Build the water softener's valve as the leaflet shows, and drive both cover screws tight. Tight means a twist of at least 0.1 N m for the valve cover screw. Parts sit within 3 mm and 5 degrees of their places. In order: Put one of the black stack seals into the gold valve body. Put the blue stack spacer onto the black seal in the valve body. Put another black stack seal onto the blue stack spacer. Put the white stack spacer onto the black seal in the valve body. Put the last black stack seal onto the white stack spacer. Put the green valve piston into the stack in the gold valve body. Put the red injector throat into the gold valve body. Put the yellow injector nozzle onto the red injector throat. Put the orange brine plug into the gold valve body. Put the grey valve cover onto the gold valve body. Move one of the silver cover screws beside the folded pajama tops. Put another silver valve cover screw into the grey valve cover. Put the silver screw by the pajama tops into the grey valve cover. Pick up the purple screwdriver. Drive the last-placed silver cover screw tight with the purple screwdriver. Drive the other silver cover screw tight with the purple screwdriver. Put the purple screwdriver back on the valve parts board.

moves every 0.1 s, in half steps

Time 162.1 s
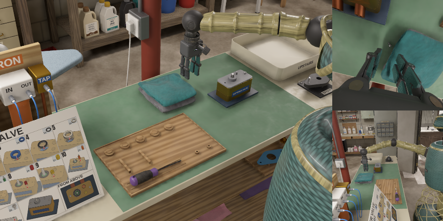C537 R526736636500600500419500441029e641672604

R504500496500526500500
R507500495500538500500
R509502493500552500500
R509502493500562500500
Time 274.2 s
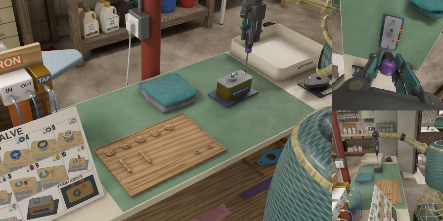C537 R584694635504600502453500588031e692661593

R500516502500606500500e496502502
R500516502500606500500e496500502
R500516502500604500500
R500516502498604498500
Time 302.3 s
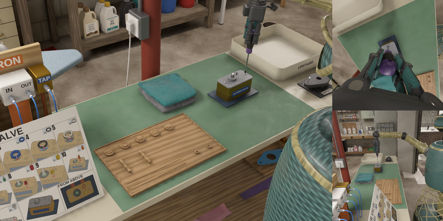C537 R584694636496600501496501400031e696657591

hold
R500512500498496500500
R500508500498488500500
R500502500498486500500
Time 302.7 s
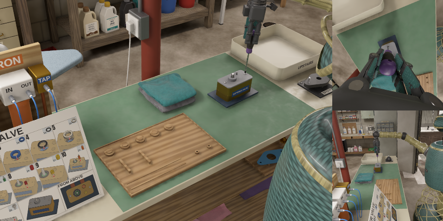C537 R584694636496600501500501400031e696657591

R500496500498488500500
R498490500500482500500
R498484496500472500500
R493474487500456500500
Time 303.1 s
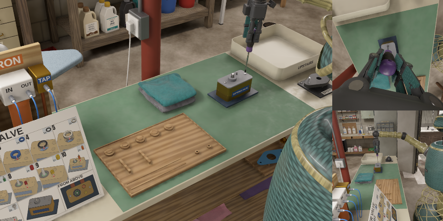C537 R584692636496600499518500402031e696657591

R484466476500442500500
R470466455500434500500
R456470431500430500500
R443482408500428500500e469490509
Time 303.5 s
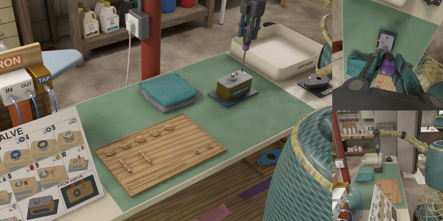C537 R577686625497600498563501422031e692654591

R432494391500428500500e461492512
R427506384498428500500
R427510380498426500500
R427512378498428500500
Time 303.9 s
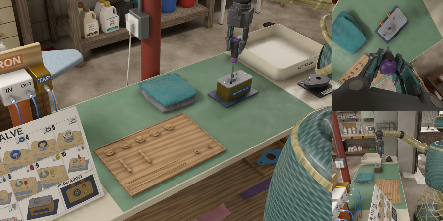C537 R565687603499600497592500460031e683651593

R425514378498428500500e430488515
R421514378498428498500e418488516
R420514378500428498500e404482513
R414512371501428494500e385472507
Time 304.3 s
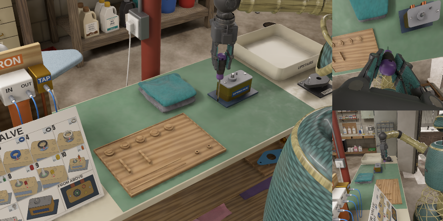C537 R549690577502600498599499513031e666647596

R411514367503428490500e365472503
R408516368503428486500e346472493
R408514368502430484500e339476484
R410516373502434482500e332480472
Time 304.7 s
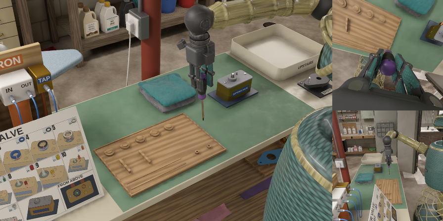C537 R530693549512599503578488561031e634641594

R412516377502436480500e331484461
R415524381498434478500e332496453
R421534388496432476500e338510446
R431548405494430475500e360500436
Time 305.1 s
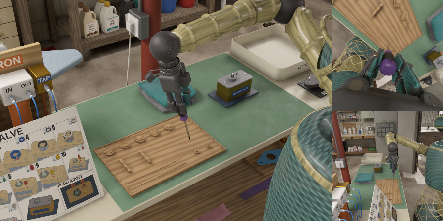C537 R511700521526595514530478593031e598640584

R445562426493430473500e387474427
R461564448491432473500e415456425
R473566469488432475505e434470439
R483556484484434478500e452490459
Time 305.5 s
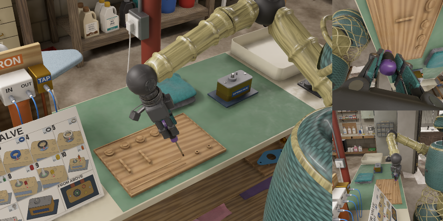C537 R503712511535591522483483597031e577634569

R489542491482438478500e467490469
R494524495484448482500e480498482
R498512496487460489500
R500506498490476495500
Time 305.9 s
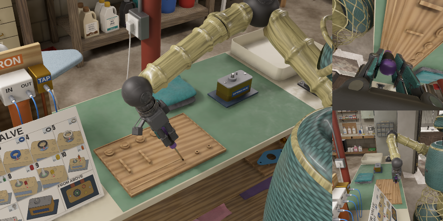C537 R502719510538589526444499583031e572634564

R502504502496490498500
hold
hold
hold
hold
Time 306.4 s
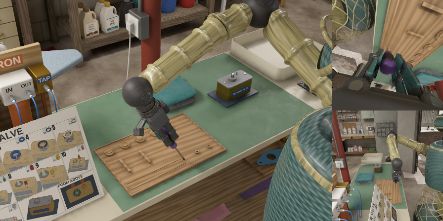C537 R502719510538589526442500582031e572635565

hold
hold
R502500500
hold
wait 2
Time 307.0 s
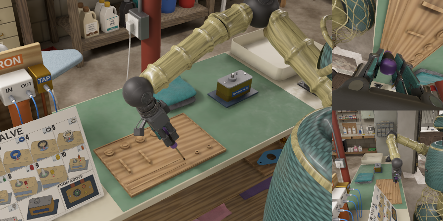C537 R502719510538589526443500582031e572635565

R496502498497500506500
R492506495493500509500
R483512488493500511500
R474520481493500509500
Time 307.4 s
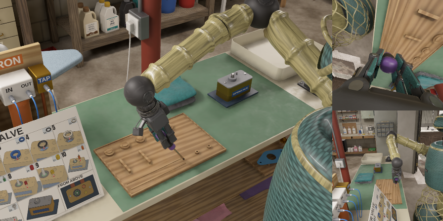C537 R499721509532592523442500582032e573636566

R466530477491500513500
R462538474488500519500
R466544475484500523500
R468548475484500523500
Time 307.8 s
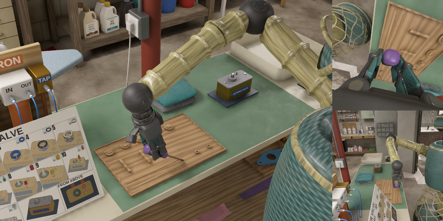C537 R492729503521597514442500582032e570642568

R470552479484500525500
R474554481484500525500
R479556484484500523500
R483558486486500521500
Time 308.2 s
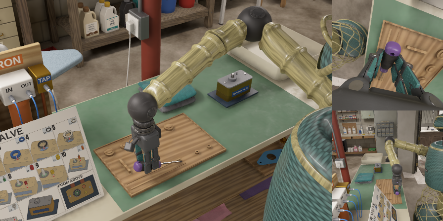C537 R487741500505600504442500582032e571651573

R487554491491500513500
R493544493493500507500
R496532496
R498518498
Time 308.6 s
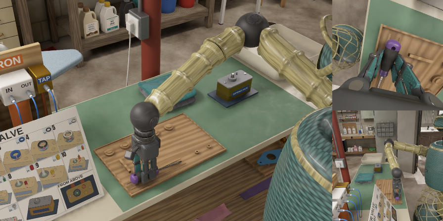C537 R485750498501600500442500582032e571658575

R500508500500500502500
R500504500
hold
hold
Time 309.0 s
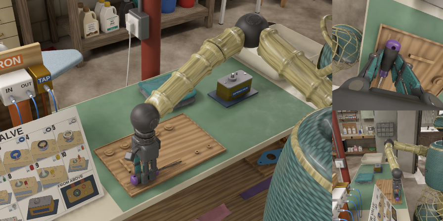C537 R485750499500600500442500582032e570658575

R500500500500500502512
hold
hold
hold
R500498500
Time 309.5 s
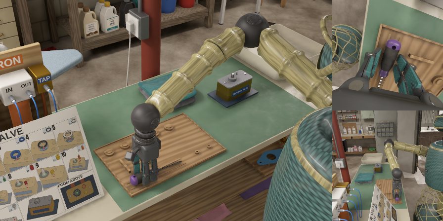C537 R485750499500600500442500582044e571658575

R500490500e502504502
R500480500500500500536
R500468500
R500454500
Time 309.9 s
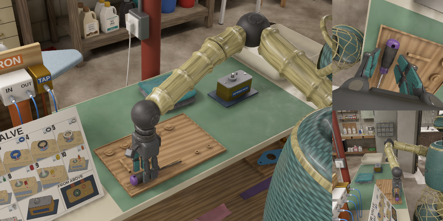C537 R485747499499600500442500582048e572657576

R500438498
R498426500
R500420500
R500418500
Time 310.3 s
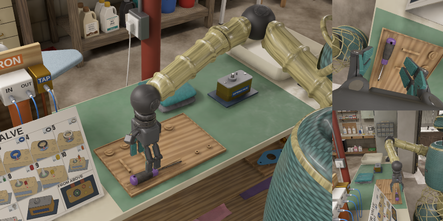C537 R485731499499600500442500582080e575649575

R500428500
R500444500
R500464500
R500478500
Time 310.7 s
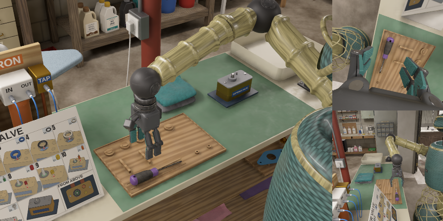C537 R485719498499600500442500582080e577643574

hold
hold
R500500500
hold
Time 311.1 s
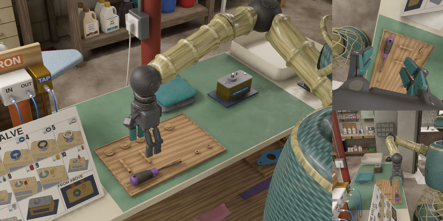C537 R485718498500600500442500582080e577643574

hold
hold
hold
hold
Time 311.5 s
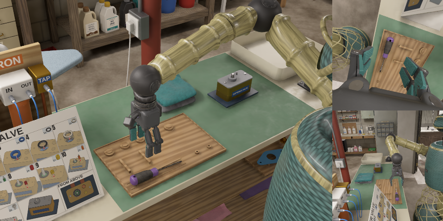C537 R485718498500600500442500582080e578643574

hold
hold
hold
hold
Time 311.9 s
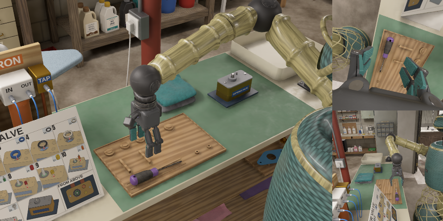C537 R485718498500600500442500582080e578643574

done
